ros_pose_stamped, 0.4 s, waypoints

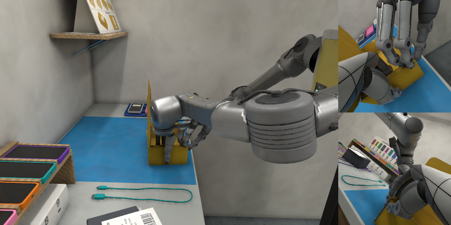R 558 -19 926, 51 33 -79, 67 43 61, 19, tips 16 34 134, 24 66 134, 7 72 134, -11 66 131. L 629 -10 878, 0 5 -100, -6 100 5, 4, tips 17 -39 134, 24 -59 135, 6 -59 135, -11 -58 131. Base. Camera 633 732 1316, -1 -94 -34, -100 0 3
right_pose: {position: {x: 0.5582, y: -0.0190, z: 0.9264}, orientation: {x: 0.456, y: 0.830, z: 0.281, w: 0.155}}
right_gripper: {position: 0.0187}
right_thumb: {thumb_x: 0.0159, thumb_y: 0.0340, thumb_z: 0.1339}
right_index: {index_x: 0.0245, index_y: 0.0664, index_z: 0.1341}
right_middle: {middle_x: 0.0066, middle_y: 0.0715, middle_z: 0.1340}
right_ring: {ring_x: -0.0113, ring_y: 0.0661, ring_z: 0.1312}
left_pose: {position: {x: 0.6294, y: -0.0103, z: 0.8776}, orientation: {x: -0.030, y: 0.999, z: 0.026, w: 0.000}}
left_gripper: {position: 0.0037}
left_thumb: {thumb_x: 0.0167, thumb_y: -0.0391, thumb_z: 0.1339}
left_index: {index_x: 0.0240, index_y: -0.0590, index_z: 0.1351}
left_middle: {middle_x: 0.0064, middle_y: -0.0589, middle_z: 0.1349}
left_ring: {ring_x: -0.0113, ring_y: -0.0577, ring_z: 0.1307}
base: {forward: 0.0000, left: 0.0000, turn_left: 0.000}

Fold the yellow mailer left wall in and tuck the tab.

right_pose: {position: {x: 0.5619, y: -0.0190, z: 0.9096}, orientation: {x: 0.457, y: 0.832, z: 0.276, w: 0.150}}
right_gripper: {position: 0.0033}
right_thumb: {thumb_x: 0.0165, thumb_y: 0.0399, thumb_z: 0.1323}
right_index: {index_x: 0.0245, index_y: 0.0661, index_z: 0.1340}
right_middle: {middle_x: 0.0067, middle_y: 0.0704, middle_z: 0.1354}
right_ring: {ring_x: -0.0113, ring_y: 0.0655, ring_z: 0.1312}
left_pose: {position: {x: 0.6276, y: -0.0101, z: 0.8679}, orientation: {x: -0.029, y: 0.999, z: 0.027, w: -0.002}}
left_gripper: {position: 0.0000}
left_thumb: {thumb_x: 0.0117, thumb_y: -0.0671, thumb_z: 0.1214}
left_index: {index_x: 0.0227, index_y: -0.0465, index_z: 0.1302}
left_middle: {middle_x: 0.0062, middle_y: -0.0539, middle_z: 0.1328}
left_ring: {ring_x: -0.0111, ring_y: -0.0540, ring_z: 0.1296}
